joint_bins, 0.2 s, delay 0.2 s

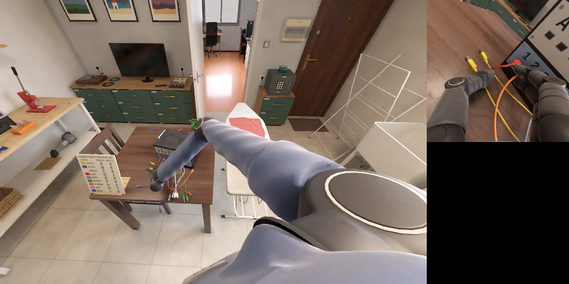R joints 70 11 -131 72 -11 -69 -154, 957 -70 794, 89 -22 -41, 0 -88 47, 39, tips 0 -18 177, 15 42 178, -15 45 178. Torso joints 911. Base. Camera 128 -48 1731, 61 -39 -69, -54 -84 0

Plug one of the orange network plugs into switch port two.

128 128 128 128 128 128 128 84 128 128 128 128 132 127 128 132 128 128 128 128 128
